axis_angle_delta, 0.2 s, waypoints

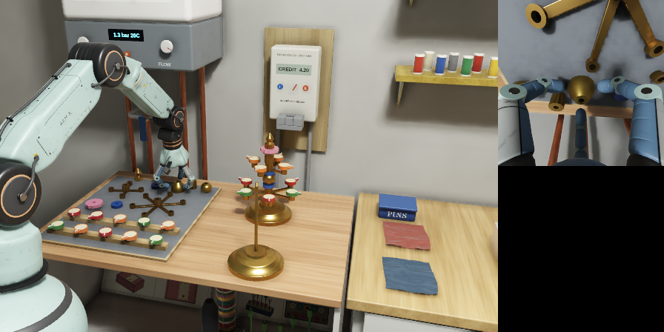R 628 -81 33, 21 3 -98, 38 92 11, 55, tips 0 -35 137, 31 17 137, -31 17 137. Base. Camera -695 -660 676, 90 23 -38, 25 -97 0

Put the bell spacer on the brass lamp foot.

position: 0.3 0.1 -1.5; rotation: -0.38 -0.92 0.09 0.1; gripper: 5.5; thumb: 0.0 0.0 0.0; index: 0.0 0.0 0.0; middle: 0.0 0.0 0.0
base: 0.0 0.0 0.0
